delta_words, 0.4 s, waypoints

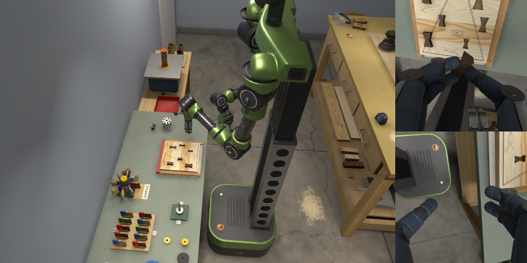R 148 1432 1324, -21 96 -18, -98 -19 10, 62, tips 0 -41 146, 12 38 146, -12 38 146. L -37 1368 1300, 0 99 -16, 9 16 98, 3, tips 0 11 145, 12 -9 146, -12 -10 146. Base. Camera 1575, 1 73 68, 100 -1 0

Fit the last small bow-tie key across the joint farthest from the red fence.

R near 1 close 1t500501499m500500500 L right 5 down 117 near 10 tipleft 1 close 3t500497499i500502499m500501499 B500500500
